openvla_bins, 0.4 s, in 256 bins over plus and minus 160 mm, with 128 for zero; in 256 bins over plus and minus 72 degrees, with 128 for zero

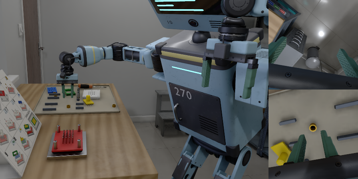R -369 34 1392, -4 96 26, -98 2 -22, 33. L 233 -5 644, -5 96 26, 60 24 -76, 110. Base. Camera 491, 5 -96 -26

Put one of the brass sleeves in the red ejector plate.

127 161 138 128 128 128 76 128 128 128 128 128 128 255 128 128 128
